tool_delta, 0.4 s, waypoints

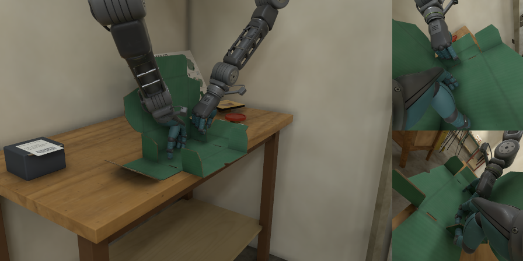R 28 382 1202, -12 97 19, -61 7 -79, 0, tips 14 37 107, 23 52 106, 7 46 59, -10 43 56. L -59 403 1084, 0 100 1, -33 1 -94, 78, tips 15 2 124, 21 -92 125, 5 -91 124, -12 -94 122. Base. Camera 419, 0 30 96, 100 -1 0

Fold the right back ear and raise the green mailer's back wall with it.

R501499510500501500500t506523485i499488491m499500503r500500500 L505513476504497503450t502461496i499523500m499509500r500508500 B500500500
